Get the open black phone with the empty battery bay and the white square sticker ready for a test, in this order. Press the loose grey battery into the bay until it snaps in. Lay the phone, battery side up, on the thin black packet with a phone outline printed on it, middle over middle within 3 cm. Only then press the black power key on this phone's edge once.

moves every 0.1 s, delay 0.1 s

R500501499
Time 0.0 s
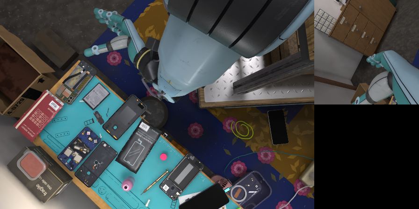C583 R462648311401509509511524596096t515488623i521606624m504606625r487607622l472604602e520547278

Rm500498500
Ri498500500m500481499r500489501l500498501
R499502499i496500500m500456485r500458494l502476507
Ri495500500m502446462r502437467l506446496
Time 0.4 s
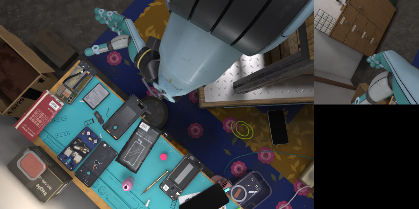C583 R462648311401509509511524596096t515488623i520606624m504592625r487598623l472602604e520546279

Rm502461457r503451448l507440468
R499501499i498500500m502484471l505464455
R500501499l501491466
Rm500499494l500501485
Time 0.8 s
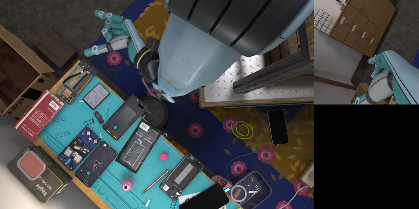C583 R462648311401509509511524596071t515488623i516605624m506544580r490539572l479537569e520547278

Ri500499500m500500495r500501495l500501494
R500505499501498499500t500503501i500496501
R499511497502495497500t500507501i500494501
R499521494504491495500t500510501i500492501
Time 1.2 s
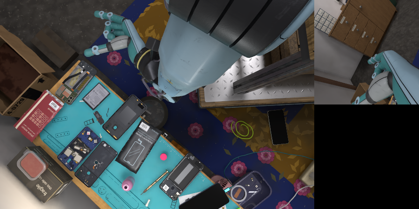C583 R462648311401509508510524597068t515489624i515602625m506543574r490540566l479539560e520547278

R498529491506486493500t500510500i500493500
R498536489508483491500t500505500i500494500
R498539488509482490500t500505500i500494500
R498540487509481490500t500508501i500492501
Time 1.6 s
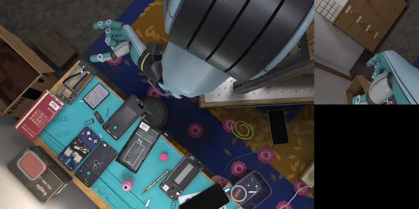C583 R461658307402517494497517599053t515500624i515593625m506543574r490540566l479539560e520553275

R497540487509481490500t501522500i501479500m500500497r500500498l500500498
R497540486508481490500t500503500i500497500m501500500r500501500l501500500
R497540487508481490500t499494499i499507499m500500501l500500501
R497540487509481489500r500500501l500500501
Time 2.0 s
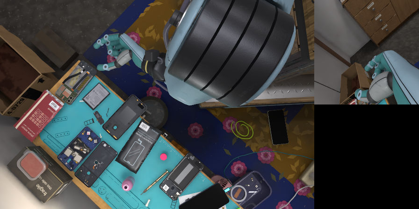C583 R461671302408529475477508597035t516512625i516581626m507543573r490540566l479539559e520564270

R496540487509481489500
R496540486509481490500t500498500
R496540486508480490500e494527497
R496540486508480490500e492526499
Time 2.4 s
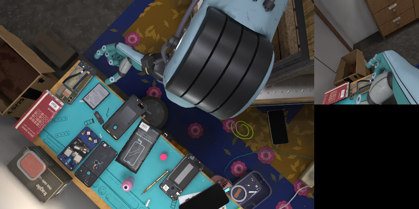C583 R460685297419542460457502590048t515504624i515589625m506544574r490540566l479539560e519574268

R496540487509481490500
R496540487509481490500
R496539487509481490500
R496534488507483491500
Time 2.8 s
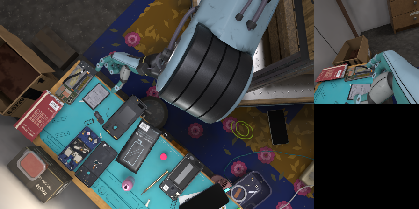C583 R459698292434555449438499578048t515504624i515589625m506544574r490540566l479539560e517583267

R497528490506487492500
R498519493504491495500
R499511496
hold
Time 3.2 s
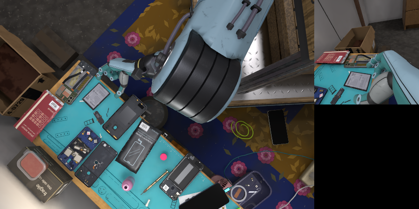C583 R459707289447563444427500568048t515504624i515589625m506544574r490540566l479539560e515589268

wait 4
R500502499
R499503499
hold
hold
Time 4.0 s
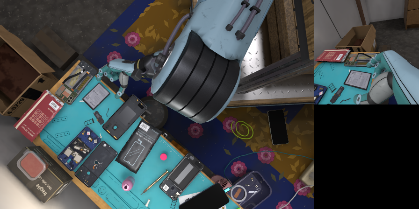C583 R459707289448564443426500568048t515504624i515589625m506544574r490540566l479539560e515590268

hold
R494506498501500499500
R486511496
R475518492502501498500
R468524490502501498500
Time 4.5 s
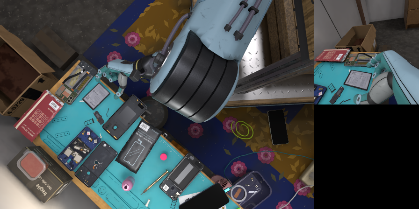C583 R457709288448564444426500568048t515504624i515589625m506544574r490540566l479539560e515590268

R468527490502501498500
R474527491502501498500e487518508
R483524493
R490519495
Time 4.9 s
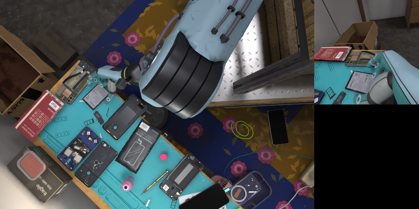C583 R447717285449567446427500569048t515504624i515589625m506544574r490540566l479539560e511596270

R496513497
hold
hold
R500502500
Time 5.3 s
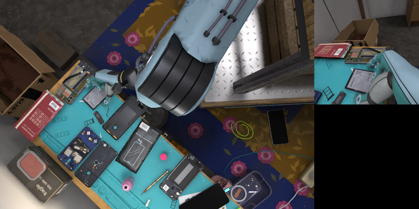C583 R445721284449567446427500569048t515504624i515589625m506544574r490540566l479539560e509600271

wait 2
Rt500504500i500495500
Rt500505500i500493500
Rt500505500i500493500
Rt500504500i500494500
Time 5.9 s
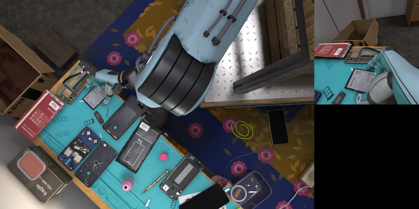C583 R445722284449567446427500569041t515507624i515584625m506544574r490540566l479539560e509600271

Rt500504500i500495500
Rt500504500i500495500
Rt500501500i500498500
Rt500507500i501493500m500500499r500500498l500500499
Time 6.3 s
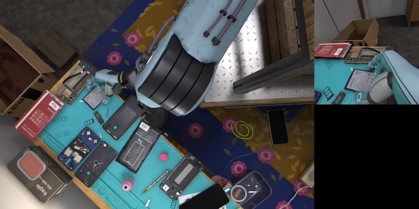C583 R445722284449567446428500569037t515510624i515580625m506544574r490540566l479539560e509600271

Rt500513499i501487499m500500497r500500497l501500497
Rt500514499i501487499r500500497
Rt500506500i501494500m500500497r500500497l501501497
Rt499508499i500492499m500500497r500500497
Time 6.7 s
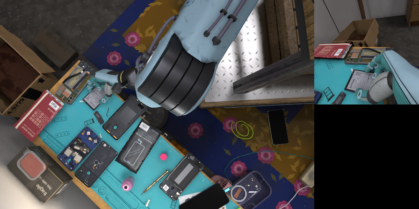C583 R445721284449567446428500569027t516516624i516573625m506544571r490540563l479539557e509599271

Rt499509499i500491498m500500497r500500497l500500498
Rt499510499i500490498m500500497r500500497l500500498
Rt500511499i501489498m500500497
R500502499t500512498i501487498m500500497r500501498l500501498
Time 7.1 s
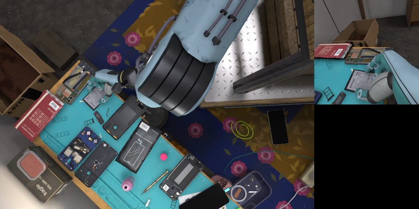C583 R445721284449567446427500569027t516516624i516573625m506544567r491540560l479540554e509599271

R500500499t500513498m500500497
R500499499
R500496499i501487497m500501498r499501498l500501499
R500492500t500508499i501491498
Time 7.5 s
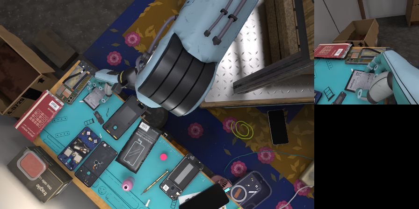C583 R445721284449567446427500569027t516517625i516573626m506544564r491541558l479541552e509599271

R500486500t499504499i500495499
R500480500m500500501r500501500
R500481499t500506499i500495499
R500487500t501507499i501493498
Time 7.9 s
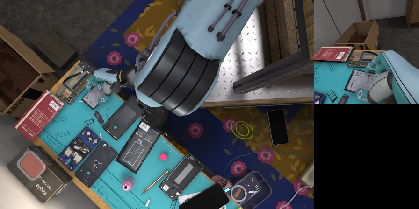C583 R445716284449567446428500569028t515516624i515573625m506545564r490542557l478542552e510595271

Rt501509499i501492498m500500499
Rt501510499i501490498r500501499
Rt501512498i501489498
Rt501514498i501487498l500500499
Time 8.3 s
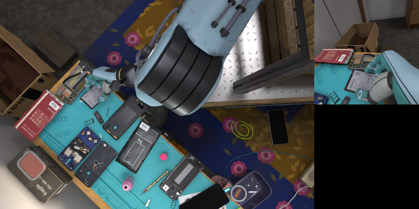C583 R445713284449567446427500569028t515516624i515573625m506545563r490543557l478542552e510591270

R501501498
R506497489t501513498
R513493478
R525490464
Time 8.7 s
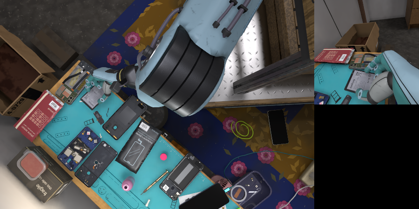C583 R446712282449567446427500569027t515516624i515573625m506545563r490543556l478542551e510591270

R536490455501500499500
R545492449502500498500e541479482
R550495448502500498500
R553499449502500497500
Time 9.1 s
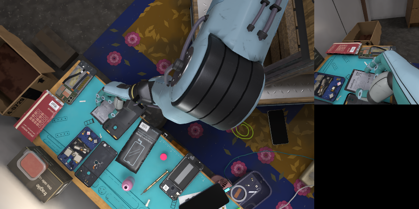C583 R458709268450568447427500569027t515516624i515573625m506545563r490543556l478542551e522585265

R554501450502499497500
R554501450502499497500
R554502450502499497500
R554501450502500497500
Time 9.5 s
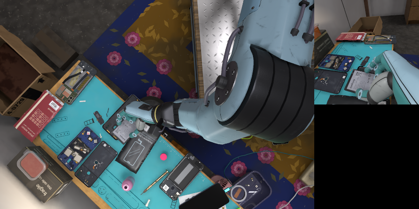C583 R476709252452571448427501568027t515516624i515573625m506545563r490543556l478542551e536582260

R554501450502500497500e531495494
R554501450502500497500e525495496
R554501451502499497500
R554503452502499497500
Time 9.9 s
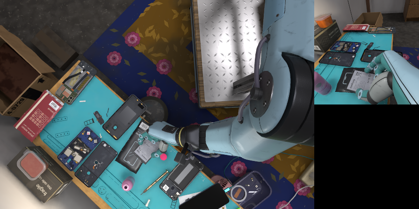C583 R495709236455574450427502568027t515516624i515573625m506545563r490543556l478542551e547580258

R552505454502499497500
R550510460
R546513467
R540516476
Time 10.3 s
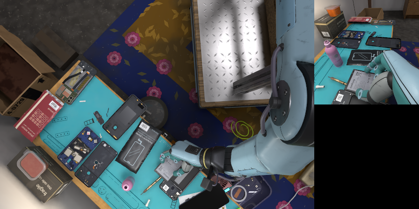C583 R513710222457576451427502568027t515516624i515573625m506545563r490543556l478542551e554582257

R532516482
R520512490
R510507495
R503503498
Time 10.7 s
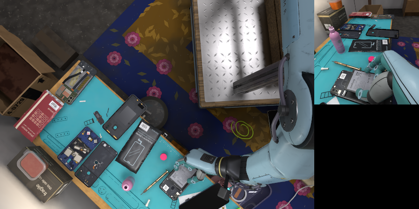C583 R523714216457576451427502568027t515516624i515573625m506545563r490543556l478542551e560588256

hold
hold
hold
R501506499
R502511499500501501500
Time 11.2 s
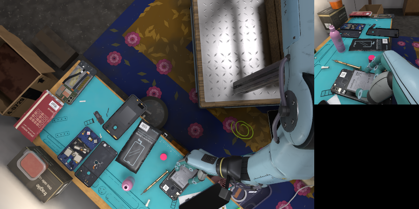C583 R523715216458576451426502568027t515516624i515573625m506545563r490543556l478542551e561589256

R502513499
R501513499
R500510499500500501500
R500508500
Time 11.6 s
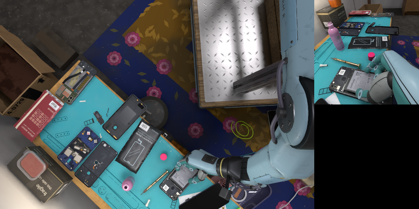C583 R524718216456576451427502568027t515516624i515573625m506545563r490543556l478542551e562593256

R500506500
hold
hold
hold
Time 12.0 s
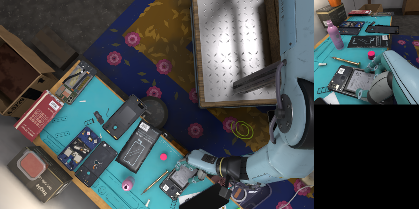C583 R524719216456575451427501568027t515516624i515573625m506545563r490543556l478542551e562595256

hold
Rt500510499i501491498m500500502r500499502l500499501
Rt500505500i500499500m500499507r500498506l501498505
Rt500501500i500504500m500499508l501497506
Rt501500500i500504500m500500506r500499507l501499506
Rt500499500i500504500m500500505r500499505
Rr500499503l500500503
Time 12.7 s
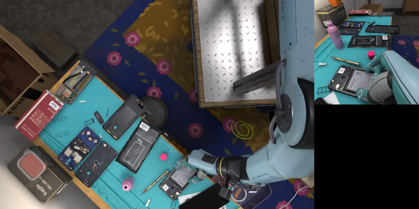C583 R524719216456575451427501568027t515517624i515575625m506543570r490541562l479539556e562595256

Ri500502500
Rl500500501
R500501500499500501500
R501500500499499501500
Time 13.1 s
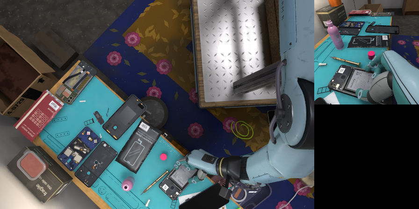C583 R524719216456575451427501568029t515516624i515578625m506543574r490540566l479539560e562595256

R501500500498499502500
R502499499498499502500i500499500
R502499499498499502500
R502499499499499502500
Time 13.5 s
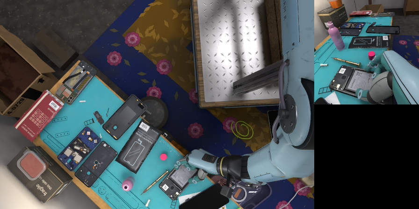C583 R524719216455574450426501568029t515516624i515578625m506543574r490540566l479539560e563595256

R501499500499499503500
R501499500
R501500500499499502500
hold
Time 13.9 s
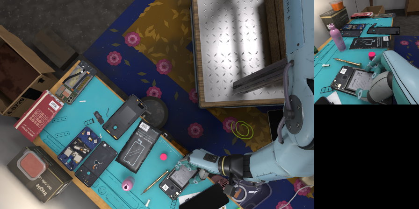C583 R525718216454572448426500567029t515516624i515577625m506543574r490540566l479539560e566595256

R500501500
hold
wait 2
Rt500504500i500496500
Rt500505500i500495500
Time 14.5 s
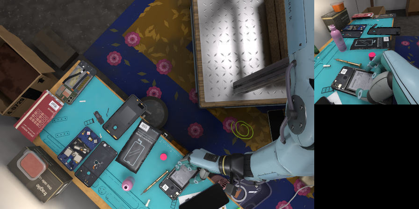C583 R525717216453571447425500566029t515516624i515577625m506543574r490540566l479539560e566595256

Rt500505500i500495500
Rt500502500i500498500
Rt500506499i500493499m500500499r500500499l500500499
Rt500502500i500499500m500501500r500501500l501500500
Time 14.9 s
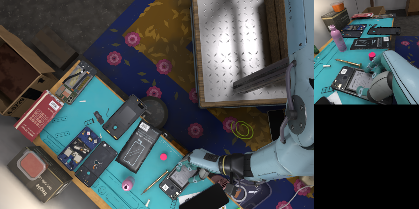C583 R525717216453571447425500566022t515521624i515572626m506543574r490540566l479539560e566595256

R500503500t500504499i500495499m500500499
R499505500500501500500t500499500i500502500m500500501r500500501
R499507500
R499509500
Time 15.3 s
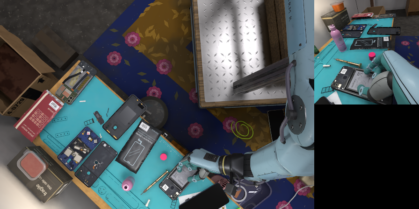C583 R525718216453571447425500566016t515525624i515569625m506543573r490541566l479539560e566595256

R499509500500501500500
R499510500
R499511500
R499513500t498499501
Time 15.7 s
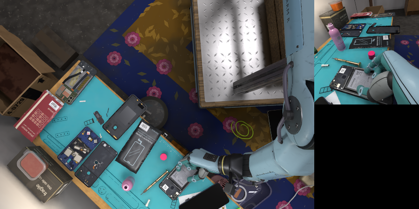C583 R524719216453571448426500567019t516523624i516571625m506543574r490540566l479539560e566597256

R499514499t498503500i499498500r500500499
R499513499t498509499i500493499m500500497r500500497l500500498
R499510499t498514497i500488498l500500497
R499504499m500500497r500500497
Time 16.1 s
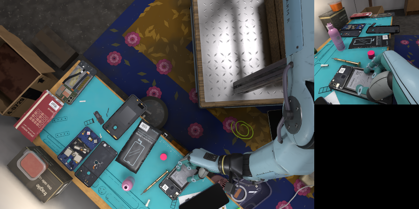C583 R524720216452570448426500568018t519524624i517570625m506544574r490540565l479539559e566598256

R500498498t497508498m500500497r500500497l501500497
R501492498t497499500i499494499m500500497r500500497
R500490499t498494501i499502500m500500497r500500497l501501498
R500493500t499488502i499511502m500500502r499501504l499501504
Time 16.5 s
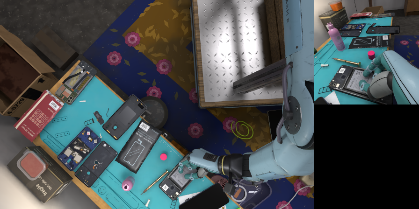C583 R524719216452571448426500568001t516535622i516560623m506544569r491540561l479539555e566597256

Rt499490502l499501504
hold
Rm500500502r500500502l500500501
Rm500500502
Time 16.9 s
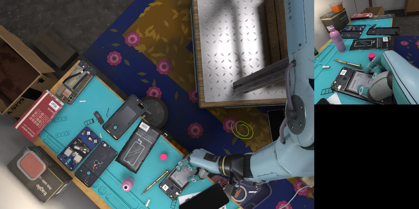C583 R524717216452571448426500567018t515524624i516570625m506543571r490541565l478540559e566595256

Rt500496500i499503500m500500502
R501502501501500499500t500493500i499507500m500500502l501499501
R502502501t501490500i500509500
R502501502501500499500t500489500i500510500
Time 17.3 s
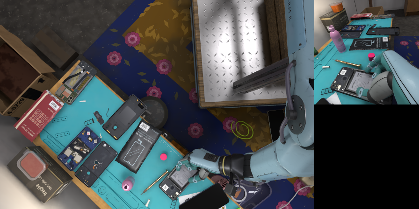C583 R524717216453571448426500567026t515518624i515576625m506543574r490541566l479539560e566595256

R502501502501500499500t500489500i500511500
R502501502502500499500t500489500i500511500
R502502502t500489500i500511500
R502502502502500499500t500490500i500509500
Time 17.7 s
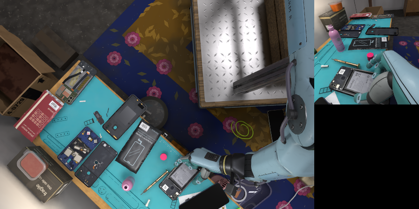C583 R525717217454572449426500567048t515504625i515590625m506543574r490541566l479539560e566594256

R502502502501500498500
R502502501501500498500
R502504501
R501508500
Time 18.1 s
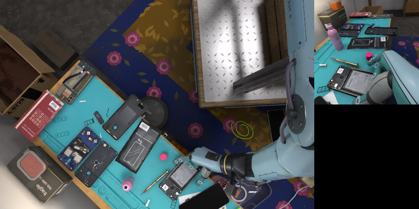C583 R526717218455574450426500567059t515496625i515597625m506543574r490541566l479539560e565593256

R500512500
R500514500
R500512500
hold
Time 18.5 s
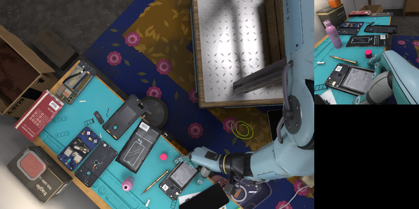C583 R526721218455574450426500567059t515496625i515597625m506543574r490541566l479539560e565595256

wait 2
Ri500499500
Rt500504500i500496500
Ri500495500
Rt500504500i500495500
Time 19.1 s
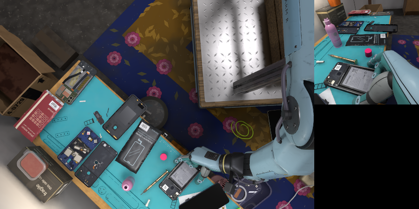C583 R526722218455574450426500567055t515498625i515594625m506543574r490541566l479539560e565597256

Rt500504500i500495500
Rt500504500i500495500
Rt500504500i500495500
Rt500504500i500501500
Rt500501500i500498500
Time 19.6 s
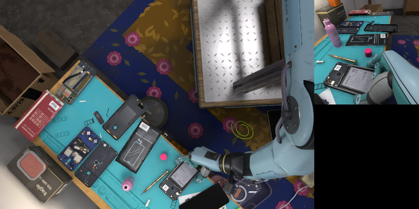C583 R526722218455574450426500567048t515503625i515589625m506543574r490541566l479539560e565597256

Rt500507500i501491500m500500499r500500499l500500499
Rt500513500i501483500m500500497r500500497l500500497
Rt500517500i501481500l501500497
Ri501482499m500500497r500500497
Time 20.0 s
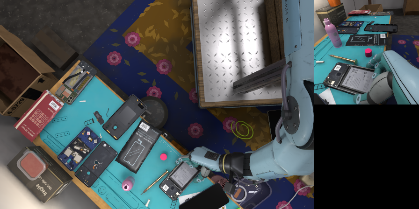C583 R526721218455574450426500567046t515505625i515587625m506543572r490540564l479539558e565597256

Rt500518499i501481498m500500497r500500497l501501497
Rm500500497
Rt500518499i501482499m500500497r500500497l500500498
Rt499515499i500484499m500500497r500501497l500500498
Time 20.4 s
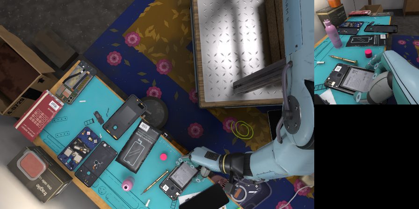C583 R526721218455574450426500567035t517512625i516580625m506543568r490540561l479540555e565596256

Rt499514498i501484498m500500497l500500498
Rt499516498i501483498m500500497r500501498l500501498
R500504500
R500503500m500501498r500501498l500501499
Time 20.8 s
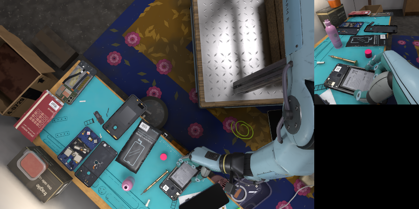C583 R526721218454574450426500568035t518512625i517580626m506543564r490541558l479540552e566596256

R500502499
R500501499
R500498500
R500496500499499501500
R500491500497499503500
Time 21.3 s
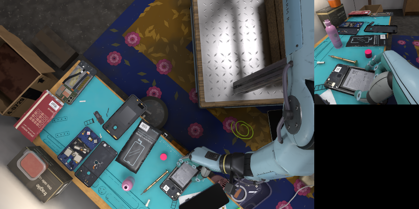C583 R526720218455574450426500567035t516512625i516580626m506544563r490542557l478541552e565596256

R501486500494500506500
R501482500493500507500
R501482500493500507500
R500487501495500505500
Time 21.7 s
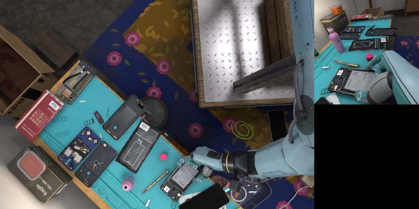C583 R526715218451568446426500567035t515512625i516580626m506544563r490542556l478541552e569593256

hold
hold
hold
hold
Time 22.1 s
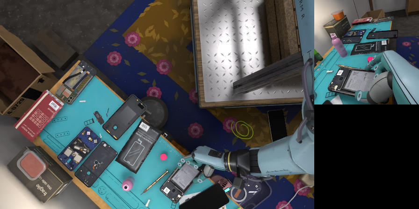C583 R526712218449565443426500567035t515512625i516580626m506544563r490542556l478541552e571592256

R493498507
R485495516
R472493528499498500500
R462494536499496500500
R452496541499494500500
